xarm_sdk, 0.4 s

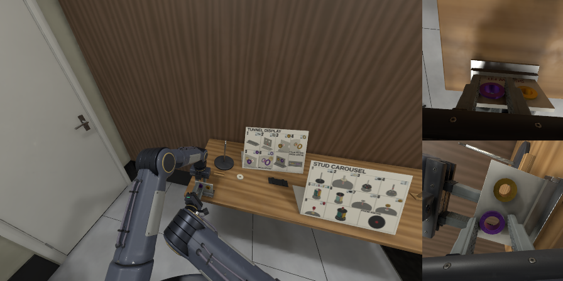R 563 120 63, 99 -16 0, -7 -40 -91, 42. L 592 116 67, -3 0 -100, -16 -99 0, 34. Base. Camera 61 9 775, 81 7 -59, 9 -100 0
right.set_servo_cartesian([563.3, 120.4, 62.9, -89.9, -24.0, -99.4])
right.set_gripper_position(323)
left.set_servo_cartesian([592.4, 115.7, 67.4, 179.9, 1.9, -9.1])
left.set_gripper_position(264)
base.move(0.0, 0.0, 0.0)

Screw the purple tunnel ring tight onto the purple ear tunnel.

right.set_servo_cartesian([563.2, 120.4, 62.9, -90.2, -24.2, -99.2])
right.set_gripper_position(14)
left.set_servo_cartesian([592.3, 115.6, 67.5, 179.9, 2.0, -9.1])
left.set_gripper_position(1)
base.move(-0.1, -0.2, 0.0)
